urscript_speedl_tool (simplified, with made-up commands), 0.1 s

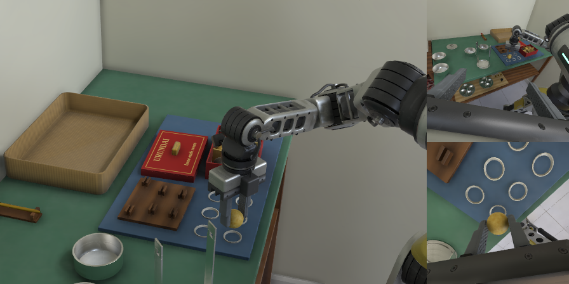R 86 811 1024, 0 100 -1, 76 0 65, 36. L 380 493 580, -65 41 64, 72 8 69, 110. Base. Camera 878, 3 53 85, 100 -5 0

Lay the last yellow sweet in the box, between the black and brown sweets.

right: speedl(in_tool([0.078, 0.093, -0.106, 0.00, 0.00, -0.04]), a=5)
right: rq_move(174)
left: speedl(in_tool([0.000, 0.000, 0.000, 0.00, 0.00, 0.00]), a=5)
left: rq_move(0)
set_base([0.000, 0.000, 0.00])
